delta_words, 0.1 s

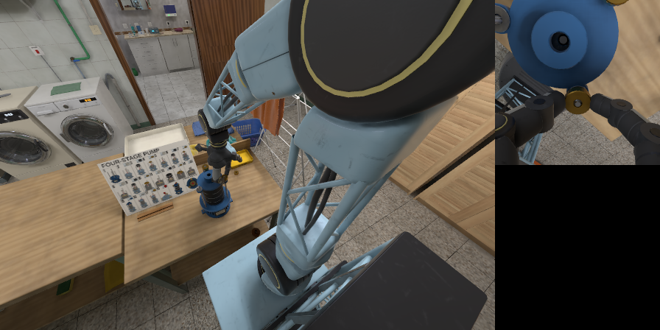R -102 558 454, 0 100 -1, 34 1 94, 24, tips 0 -25 175, 30 112 168, 0 23 178, -30 112 167. Base. Camera 1631, 0 73 68, 100 0 0

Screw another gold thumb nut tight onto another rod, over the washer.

R right 1 near 1 cw 22 close 15t500507498i500497502m500486495r500493505
